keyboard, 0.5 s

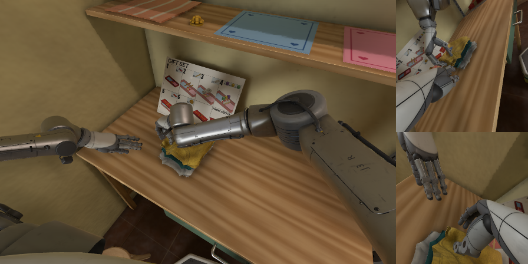R -137 614 498, 0 100 0, -68 0 73, 40, tips 14 23 134, 25 79 135, 7 79 135, -11 79 132. L -346 624 414, -10 99 11, -92 -6 -38, 37, tips 30 -105 101, 29 -154 105, 4 -162 115, -19 -156 105. Base. Head 16 49. Camera 697, 0 75 66, 100 0 0

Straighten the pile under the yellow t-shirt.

R> a2 r25 s1
